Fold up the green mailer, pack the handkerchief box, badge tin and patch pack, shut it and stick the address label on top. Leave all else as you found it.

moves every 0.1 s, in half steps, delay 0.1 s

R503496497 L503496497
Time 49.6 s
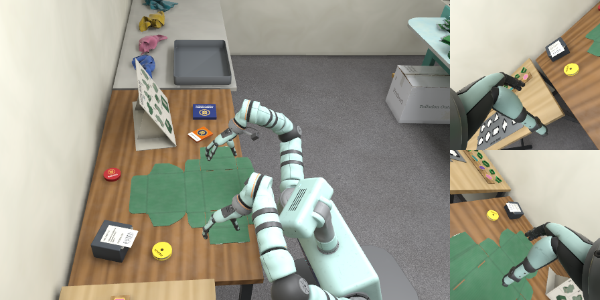C540 R504753537500600500403500474081t513490603i518589604m503590605e572755577 L504752450500600500597500525080t513510603i518411604m503410605e546728386

Lm500501500
Li498500500m500516499
R502496500 L502498500i497500500m500537488
Li496500500m501548468
Li497500500m502537463
Li498500500m501517472
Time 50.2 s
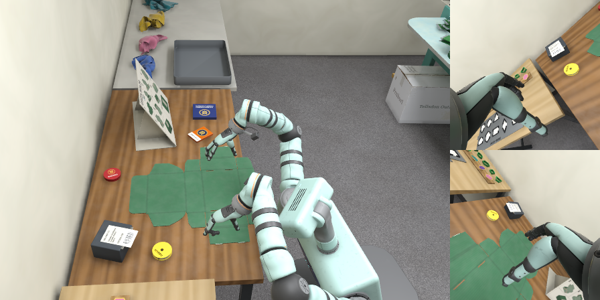C540 R504753537500600500403500474081t513490603i518589604m503590605e572755577 L504752450500600500597500525061t513510603i514411604m505462573e546728386

Lm501504487
Lm500502494
Lm500500496
Rm500499500 Lm500500497
Ri498500500m500484499
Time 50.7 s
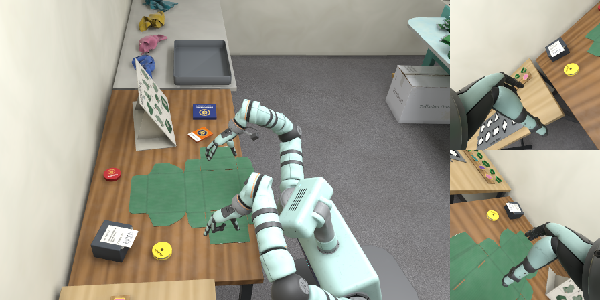C540 R504753537500600500403500474081t513490603i518589604m503589605e572755577 L504752450500600500597500525060t513511603i513411604m505464563e546728386

Ri496500500m500463488
Ri496500500m501452468
Ri497500500m502463463
Rm501483472
hold
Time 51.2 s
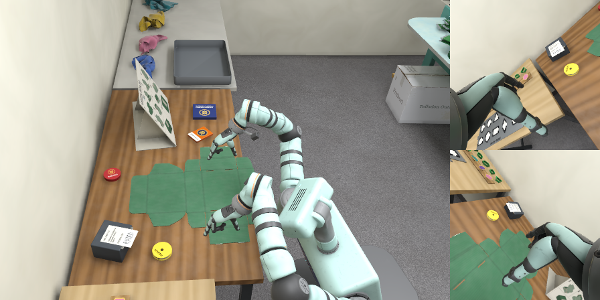C540 R504753537500600500403500474061t513490603i513589604m505537570e572755577 L504752450500600500597500525060t513511603i513411604m505463563e546728386

Rm500498494
Rm500500496
R506492499e508488498 L506492499e506490501
R508478500500500502500e527464492 L508478500500500502500e523466503
R510464500e539438490 L510462500e536444505
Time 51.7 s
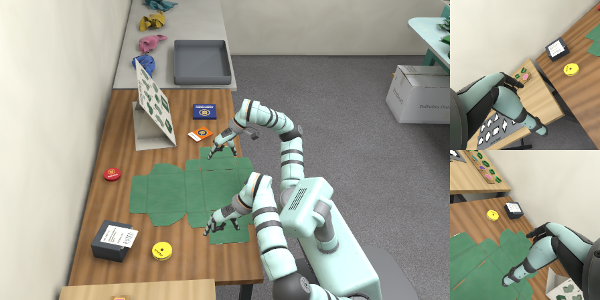C540 R504752537500600500403500474061t513489603i513589604m505537563e575752577 L504750450500600500597500525060t513511603i513411604m505463563e549724386

R510452500e537424490 L510452498e536436507
R508444498498500502500e527420492 L508444498500500502500e533436509
R502446498e517426494 L503446497e527442511
R500456498e510438500 L500458498e518450508
R500458498e509442502 L500460498e516454507
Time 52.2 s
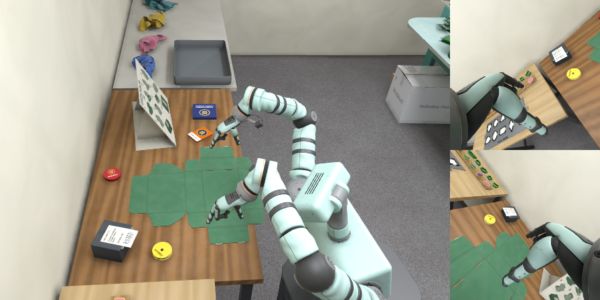C540 R505738537499600499403499475061t513489603i513589604m505537563e583732575 L506737450499600500597501525060t513511603i513411604m505463563e558706388

R500458498e506442501 L502456498e516454507
R504460499e507446503 L503460497e514456507
R503460497e505448503 L502462498e512458508
R502460498e501448504 L502460498e510460508
R500458498e500448502 L502460498e510460508
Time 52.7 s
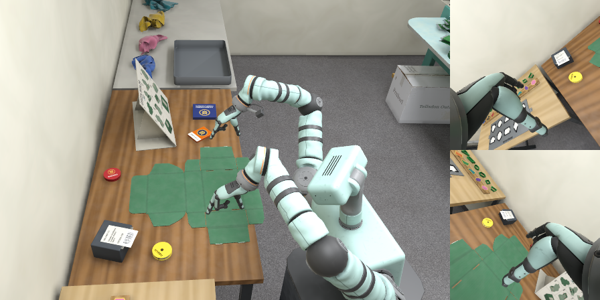C540 R505726537499600499403499474061t513489603i513589604m505537563e586716575 L505725450499600500597501525060t513511603i513411604m505463563e563694390

R500460498e500450502 L500462498e510460508
R502462498e498450502 L500462498500500500500e508462509
R502460498500500500500e498450502 L500462498e508460509
R500464498e498448500 L499466496e508462507
R499474496502500500500e500452502 L499476496500500500500e503466503
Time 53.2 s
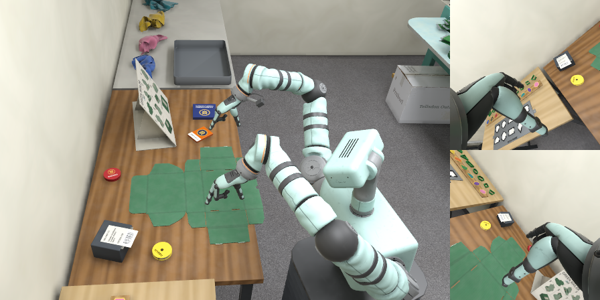C540 R504717537500600499403500474061t513489603i513589604m505537563e587702575 L505716450499600500597501525060t513511603i513411604m505463563e566682391

R497488497e500468500 L499488496502500498500e501482504
R499496496500500500500e500488498 L499498496
Re498502498
hold
R504494499
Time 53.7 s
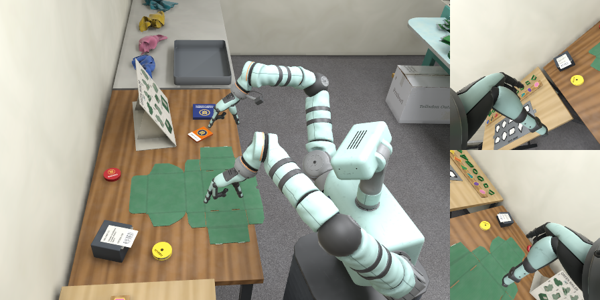C540 R503717537500600500403500475061t513489603i513589604m505537563e587698575 L504716450501600500597499525060t513511603i513411604m505463563e566680392

hold
B499498499
B498491497
B495482494
B493474492
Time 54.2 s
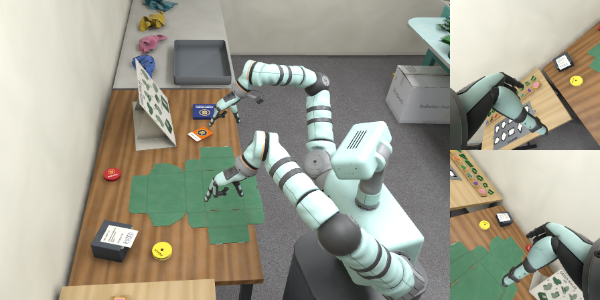C540 R504716540500600501403500476061t513489603i513589604m505537563e588698580 L504715453500600501597499524060t513511603i513411604m505463563e566680396

B491466489
B488458486
B486451484
B485446483
B484441481
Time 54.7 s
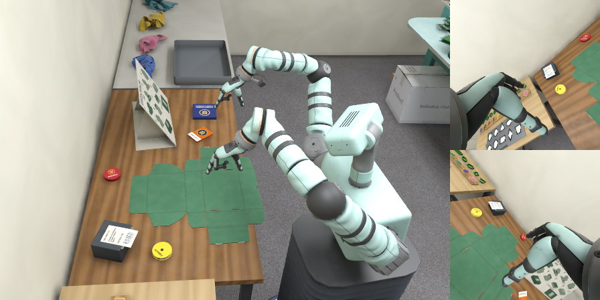C540 R510716573500600500402500481061t513489603i513589604m505537563e596698606 L505715486500600500598500519060t513511603i513411604m505463563e563680424

B483438479
L502496502 B482436479
B481434479
B481434478
B482435478
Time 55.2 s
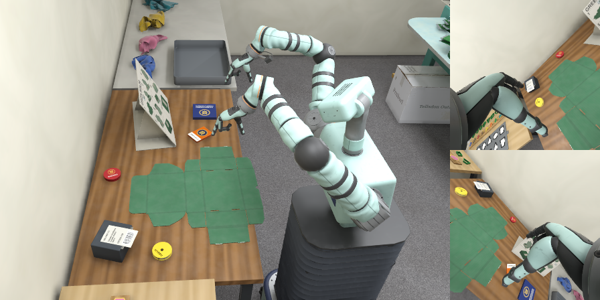C540 R521716619500600500401500489061t513489603i513589604m505537563e609698645 L508715533500600500599500511060t513511603i513411604m505463563e562680466

B483438479
B483441481
B485446483
B487451484
B488458486
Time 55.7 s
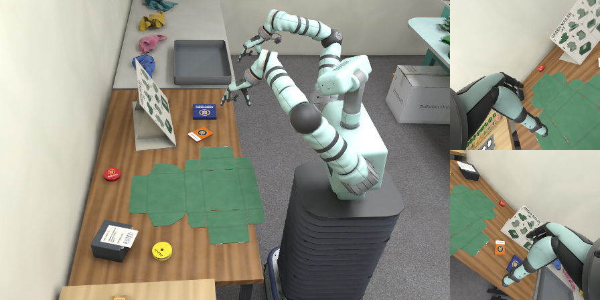C540 R535717662500600500400500497061t513489603i513589604m505537563e623698677 L516715576500600500600500503060t513511603i513411604m505463563e563680502

B490465489
B493473491
B495482494
B497491497
hold
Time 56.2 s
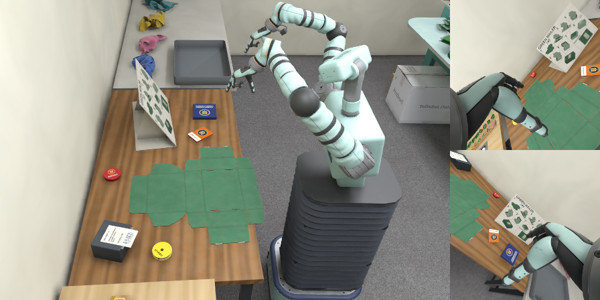C540 R540717675500600500400500499061t513489603i513589604m505537563e630698691 L519715590500600500600500501060t513511603i513411604m505463563e565680517

hold
hold
hold
hold
hold
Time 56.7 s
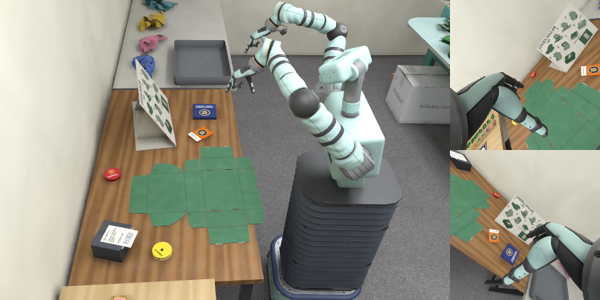C540 R540716675500600500400500499061t513489603i513589604m505537563e630698691 L519715590500600500600500501060t513511603i513411604m505463563e565680518

hold
hold
hold
Le478522501
Le457544501
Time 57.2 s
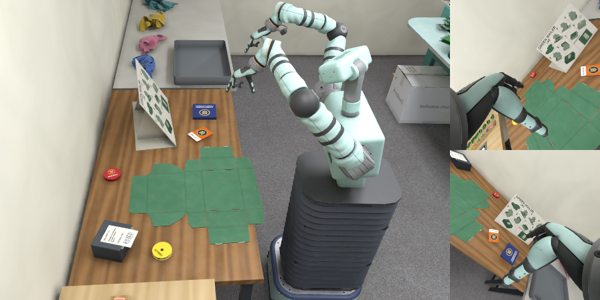C540 R540716674500600500400500499061t513489603i513589604m505537563e630698691 L519715589500600500600500501060t513511603i513411604m505463563e563681518

L502498500e454554504
Le455558508
Le459558511
Le465556516
Le477540515
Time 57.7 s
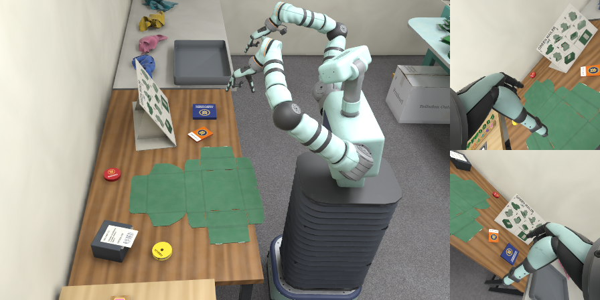C540 R540716674500600500400500499061t513489603i513589604m505537563e630698691 L519715589500600500600500501060t513511603i513411604m505463563e552696519

hold
hold
R501494496 L501494494
R489480478502494502500t500506501i500495501 L492474471t500494501i500506501
R477474460507488503500t500509500i499490498 L482460445t500491500i499511498
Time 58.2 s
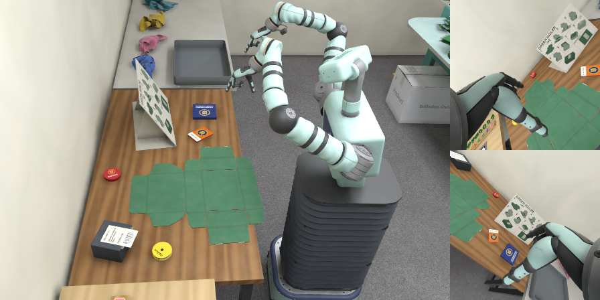C540 R539715673500600501400500497059t513491604i513588604m505537563e628698691 L518713587500600500600500501059t513509604i513413604m505463563e551697518

R471522449509482502500t500512495i500488494 L474494424498506500500t500489495i500511495
R468580444509476502500t500513489i500487487 L468542415496514499500t500487489i500512488e470562427
R465604442509474504500t500512487i500490488 L468568417493520497500t500488487i500510488
R463606440509474502500t500508494i500498499 L469574423491524498500t500492494i500504497
R459596433508472500500t500507499i501494499m501500498e379622544 L472576426491528498500t500493499i501506499m500500498
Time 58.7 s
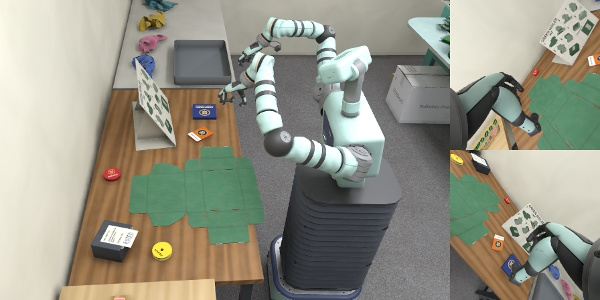C540 R528737656497599510404500473031t513510593i513570595m505537563e614707698 L508726564501600495599498484031t513490593i513431594m505463563e546712499

R452586426508472500500t500502498i500498499m501500500 L472580428493528497500t500498498i500501499m501500500
R443572414506474501500t500503498i500495497m500500499 L471582431493528497500t500497498i500503498m500500499e497610446
R438562403504474499500t500509497i501491497m500500497 L471582431496528499500t500491497i501508497m500500498e503614456
R440558400504474499500t500498499i500500498m500500501 L473586432498526498500t500501499i500500499m500500501e512610461
R440562402502474498500t500497499i500504499m500500501 L473590438498524498500t500503499i500497499e520608467
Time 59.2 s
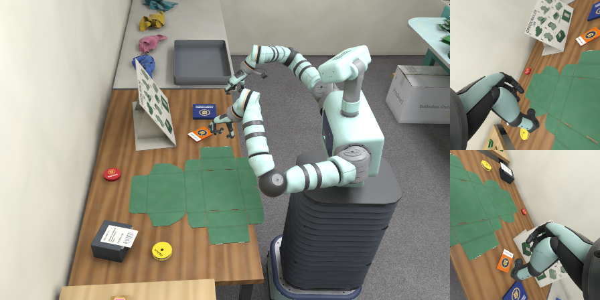C540 R513755635495599514412502452020t513516591i514561591m505537560e577737695 L501747547501600491592496461020t513484591i514438592m505463561e546742484

R444566408497476497500i499506500 L472592447500522500500e524606479
R445570414495476497500 L472594453502520502500
R445574416493478495500 L470590447505518503500
R445574414493480495500 L468586437505516505500
R444572412491480496500 L467582433507514505500
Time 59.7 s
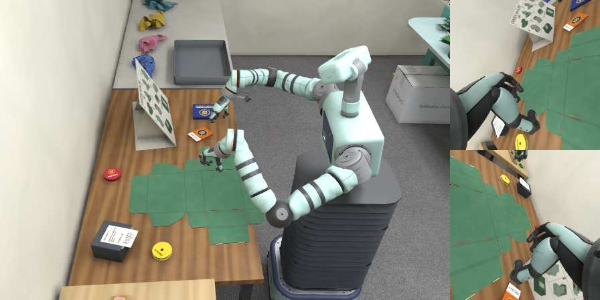C540 R497775610497600509425504434028t513511591i513567591m505537562e558755676 L492773532498600495583499445028t513489591i513432591m506464563e555768477

R446570409489480496500 L467582433509510506500
R446568409489482496500 L467586442512508508500e539564500
R445570414491484498500 L467592452510508508500e535560511
R451584425494488499500 L472598463510506508500e532554514
R462598439494494501500 L478604474510504508500e530548516
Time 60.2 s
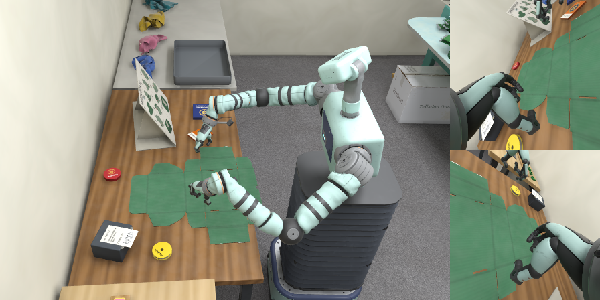C540 R482796585501600502437502423028t513511591i513567591m505537562e548767651 L482799517492600506578510439028t513489591i513432591m506464563e566784476

R475612460 L489606486e525544523
R486612481 L497600495503502503500
R495572497 L500560500
R501526506 L500516502
hold
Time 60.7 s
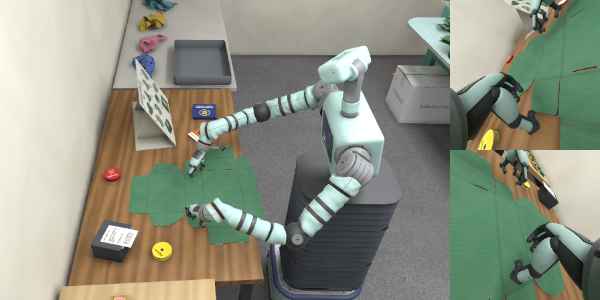C540 R478817578500600500438500422028t513511591i513567591m505537562e550776641 L480819515489599509577514438028t513489591i513432591m506464563e571792480

hold
hold
hold
R501496504 L502494502
R503494503 L505492503
R503494503
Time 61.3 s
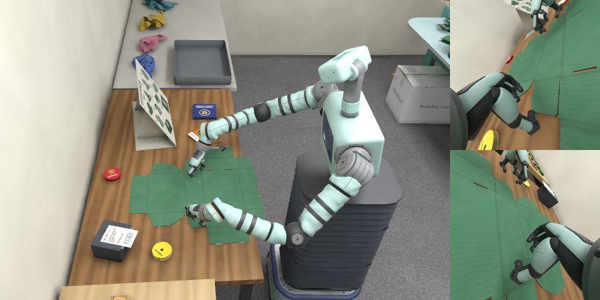C540 R478817579500600500437500422028t513511591i513567591m505537562e550776642 L480819515489599509577514438028t513489591i513432591m506464563e571792480

hold
R502496502
hold
R502508500 L502506498
R501538494500498500500 L503534493498498500500
R500556492 L503550493
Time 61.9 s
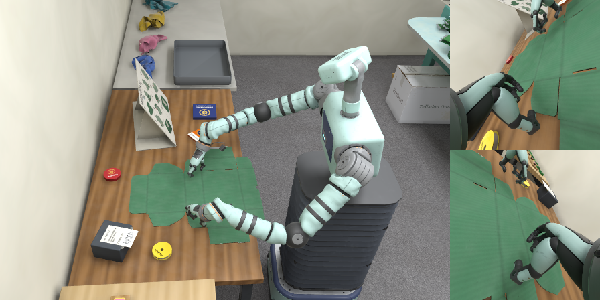C540 R478821579500600500438500422028t513511591i513567591m505537562e550777640 L480822514489599509577514438028t513489591i513432591m506464563e572793480

R501548496 L501540496
R504530499500500500500 L502520500
R504514501 L504510501
hold
Ri500500501
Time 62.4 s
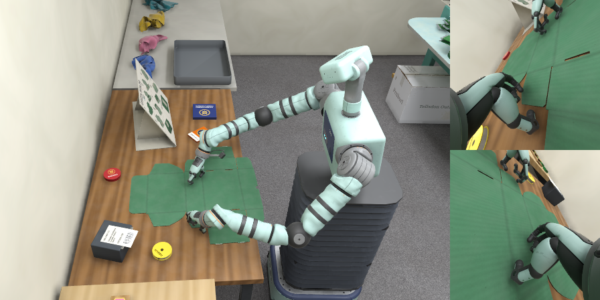C540 R478827578500600500438500422028t512512590i513568591m505537562e551778637 L480827514489599508578514438027t512488590i513432591m506464563e573794481

hold
R500510500t501498500 L499506506t502502501
R502506500 L500502518
R504504501 L499494525
R504502501t502498501i500501502 L499486516t503502500
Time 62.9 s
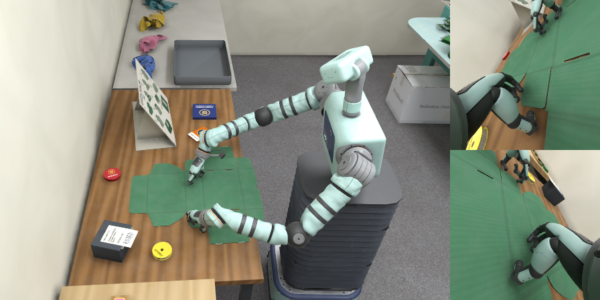C540 R478827578500600500438500422028t512511590i513567591m505537562e551778637 L480827516490599508578513438028t512489591i513432591m506464563e572794482

L502474510t502501500
L502464510
L501458514t504499499
Rt501499500i499503501 L500454518
Rt501500500 L500452527t505498499
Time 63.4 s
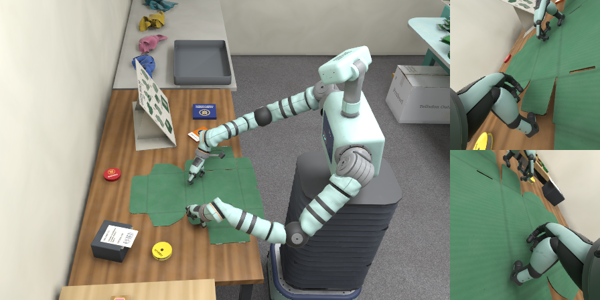C540 R478827578500600500438500422029t513510591i513566591m505537562e551779638 L480820518489599508577513438030t511491591i513432591m506464563e570792481

L498454537t505498499
Ri499503501 L496458548t505498499
Ri499503501 L496468556t505498499
R502504502 L492484559500494500500
Ri500503501 L487512556500482500500
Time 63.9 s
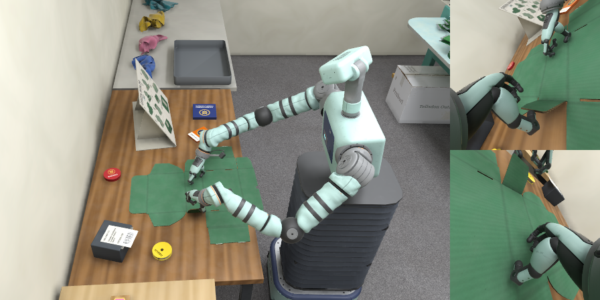C540 R478827578500600500438500422029t513511591i513567591m505537562e551779638 L479809528489599508578513439027t514488590i513432591m506464563e565789485

L486536550500472500500e500524549
Rt501500499i500502501 L487548544500466500500e507532552
Rt499500500 L488526537503466503500t499502500
Rt499501499i499501501 L494516528500472502500t497502500
L498510521500478502500
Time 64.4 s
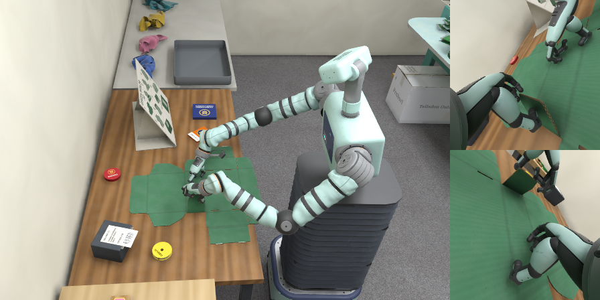C540 R478827578500600500438500422029t514511591i513568591m505537562e551779638 L475816541488599505592513463028t515488590i513432591m506464563e565794497

L498510519500480502500t497501500
L498516521500484500500t498501500
L497526525498490500500
L497530525
L501518514
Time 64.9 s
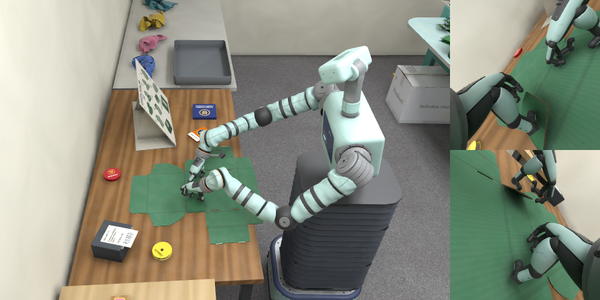C540 R478827578500600500438500422028t513512590i513568591m505537562e551779638 L474821546487599503596513474029t512489590i513432591m506464563e565796504

R501488506t499499500 L502488502
R499450513 L505444493
R496428529498500500500t500499500 L510412490500502500500t501500500
R490448559495500503500i500499499 L514408491500504500500
R485476585491500506500i500498499 L516426499500510498500
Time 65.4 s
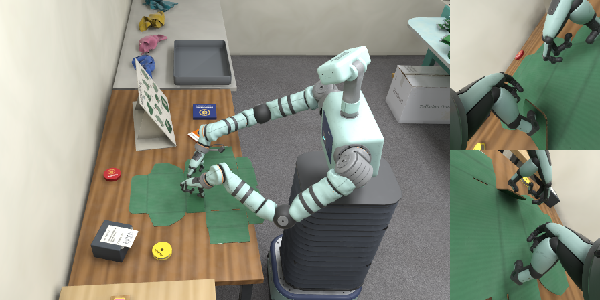C540 R477817582500600499438499422030t513511590i513569592m505537562e551776645 L475810545487599503595513473029t512489591i513432591m506464563e563793503

R480494596491500508500 L513462505496522493500
R478504597491500508500 L510490510496530489500
R477508595490500508500 L511504512496532489500
R482506579491500506500 L512508510496532491500
R493500542 L512508510496532491500
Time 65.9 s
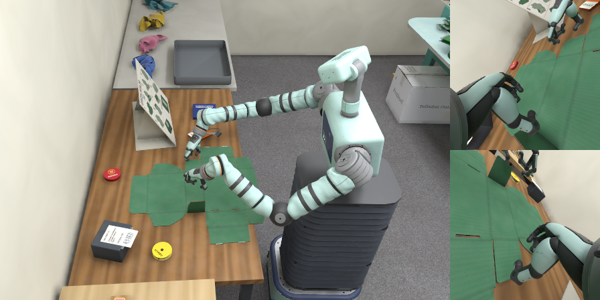C540 R469818610492599489439486422029t513511590i513568592m505537562e555777656 L479804548496600502586504449029t513489591i513432591m506464563e560789501

L511524506496526491500
L510558500497514495500
L509570496
L507540496
L504508499
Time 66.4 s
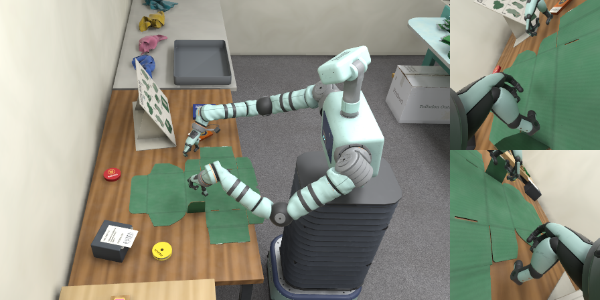C540 R469818611492599489438486422029t513511590i513568592m505537562e555777656 L481816548500600499579499438029t513489591i513432591m506464563e562791501

hold
hold
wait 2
R503496497 L502498498
R503496495 L503498497
hold
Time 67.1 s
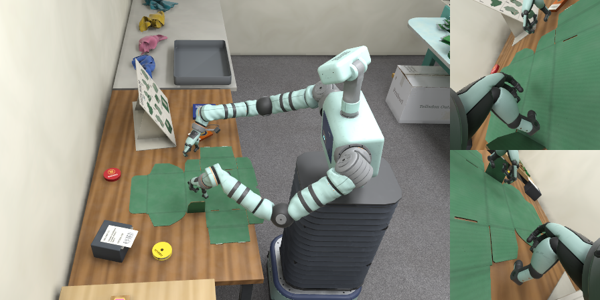C540 R469818611492599489438486422029t513511590i513568592m505537562e555777656 L481817548500600499579499438029t513489591i513432591m506464563e562791501

hold
R504524501500500502500 L502526500
R502548502 L502554500502502500500
R502544500502500502500 L504550499
R503526495 L504534499
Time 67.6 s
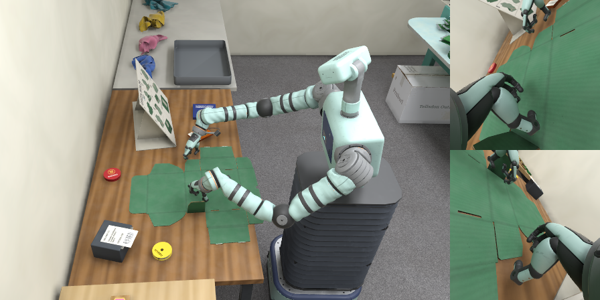C540 R469826611491599489439486422029t513511590i513568592m505537562e556780654 L481825548501600500578500438029t513489591i513432591m506464563e564793502

R505508485 L502516500
R507498476
R504490481 L502504500
R502480489
R500468492t503501500 Lt501499500
